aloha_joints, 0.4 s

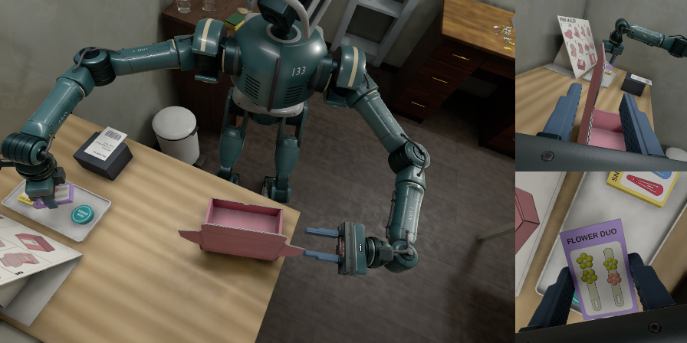R joints 90 64 -86 65 -102 88 -113, 525 -549 896, 10 -19 -98, -91 -41 -1, 55. L joints 78 41 -74 61 -13 71 95, 584 135 1044, 1 -100 0, -100 -1 4, 40. Torso joints 304. Base. Camera 770 -29 1632, -51 3 -86, -13 98 12
[1.359, 0.717, -1.283, 1.063, -0.225, 1.245, 1.665, 0.37, 1.572, 1.113, -1.502, 1.138, -1.788, 1.538, -1.973, 0.50, 0.304, 0.000, 0.000, 0.000]

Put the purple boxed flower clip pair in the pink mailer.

[1.359, 0.717, -1.283, 1.063, -0.225, 1.244, 1.665, 0.37, 1.560, 1.108, -1.482, 1.473, -1.781, 1.582, -1.855, 0.48, 0.304, 0.000, 0.000, 0.000]
